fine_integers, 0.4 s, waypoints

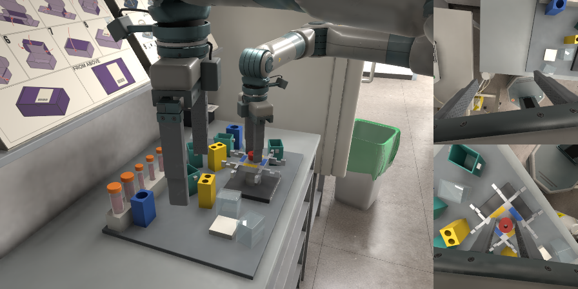R 568 -238 1021, 0 0 -100, -46 89 1, 44. L 635 204 1230, 0 0 -100, 0 -100 0, 128. Base. Camera 523 620 1484, 15 -88 -45, -99 -16 -2
56776,-23821,102105,7432,-30502,-77,4439,63499,20400,123027,-31412,-7,37,12800,0,0,0

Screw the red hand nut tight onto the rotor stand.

56780,-23769,102134,21076,-23231,-43,4439,63517,20454,123075,-31415,-3,16,12800,15,-40,1
